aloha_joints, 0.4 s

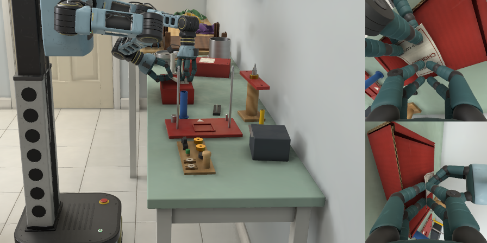R joints 86 -2 -118 112 23 -100 125, 425 56 90, 87 1 -50, 50 0 87, 0, tips 18 -7 130, 19 5 131, -19 6 131, -19 -6 131. L joints 72 27 -79 86 83 -83 -64, 496 48 81, -4 -22 -98, 51 84 -21, 1, tips 19 7 129, 19 -10 131, -19 -10 131, -19 10 131. Torso joints 656. Base. Camera 307 -1965 644, 8 93 -35, 100 -8 2
[1.265, 0.474, -1.370, 1.509, 1.445, -1.445, -1.113, 0.01, 0.019, 0.007, 0.129, 0.019, -0.010, 0.131, -0.019, -0.010, 0.131, -0.019, 0.010, 0.131, 1.494, -0.038, -2.062, 1.957, 0.408, -1.748, 2.189, 0.00, 0.018, -0.007, 0.130, 0.019, 0.005, 0.131, -0.019, 0.006, 0.131, -0.019, -0.006, 0.131, 0.656, 0.000, 0.000, 0.000]

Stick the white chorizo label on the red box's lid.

[1.249, 0.476, -1.377, 1.509, 1.435, -1.423, -1.113, 0.08, 0.018, 0.016, 0.134, 0.019, -0.011, 0.131, -0.019, -0.010, 0.131, -0.019, 0.011, 0.131, 1.497, -0.035, -2.061, 1.958, 0.409, -1.745, 2.186, 0.05, 0.018, -0.013, 0.131, 0.019, 0.011, 0.132, -0.019, 0.011, 0.132, -0.019, -0.012, 0.131, 0.655, 0.000, 0.000, 0.000]
